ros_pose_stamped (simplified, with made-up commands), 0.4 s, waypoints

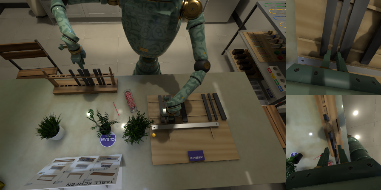R 440 -323 271, 2 -2 -100, -92 -39 -1, 28. L 507 312 52, -1 2 -100, -39 92 2, 19. Base. Camera 899 243 1013, -46 -14 -88, -34 94 2
right_pose: {position: {x: 0.4398, y: -0.3228, z: 0.2710}, orientation: {x: 0.833, y: -0.553, z: 0.014, w: 0.003}}
right_gripper: {position: 0.0279}
left_pose: {position: {x: 0.5074, y: 0.3124, z: 0.0519}, orientation: {x: 0.201, y: -0.980, z: -0.009, w: 0.002}}
left_gripper: {position: 0.0189}
base: {forward: 0.0000, left: 0.0000, turn_left: 0.000}

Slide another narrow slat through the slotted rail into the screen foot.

left_pose: {position: {x: 0.5068, y: 0.3128, z: 0.0242}, orientation: {x: 0.201, y: -0.980, z: -0.009, w: 0.000}}
base: {forward: 0.0001, left: -0.0002, turn_left: 0.000}
